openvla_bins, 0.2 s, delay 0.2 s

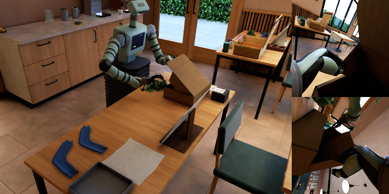R 120 -125 1840, 86 34 -38, 49 -77 40, 32, tips 12 17 104, 18 62 105, 3 62 105. L 380 -241 2038, 59 68 -44, -77 30 -56, 0, tips 14 -32 105, 18 -44 104, 4 -44 105. Base. Camera 968, 2 -87 -50

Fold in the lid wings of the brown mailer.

137 131 134 96 117 123 101 128 128 128 128 128 128 128 128 128 128 128 128 128 128 128 0 128 128 128 128 128 128 128 128 128 128 128 128
